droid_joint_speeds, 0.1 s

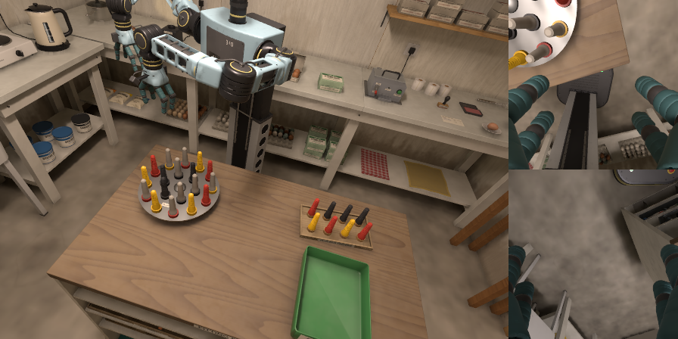R joints 28 120 -24 135 114 -77 -61, 310 -360 267, 0 0 -100, 0 100 0, 112, tips 19 -66 131, 19 66 131, -19 66 131, -19 -66 131. L joints 97 14 -85 95 -82 96 -1, 414 -22 273, 0 0 -100, 12 -99 0, 73, tips 19 43 131, 19 -45 131, -19 -45 131, -19 45 131. Torso joints 793. Base. Camera 892 738 829, -60 -39 -70, -64 76 13

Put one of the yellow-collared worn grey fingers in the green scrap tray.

[0.00, 0.00, 0.00, 0.00, 0.00, 0.00, 0.00, 0.00, 0.000, 0.000, 0.000, 0.000, 0.000, 0.000, 0.000, 0.000, 0.000, 0.000, 0.000, 0.000, -0.06, 0.11, -0.08, 0.08, -0.06, -0.08, 0.35, 0.54, 0.000, -0.032, 0.002, 0.000, 0.023, 0.001, 0.000, 0.023, 0.001, 0.000, -0.021, 0.001, 0.000, 0.000, 0.000, 0.00]
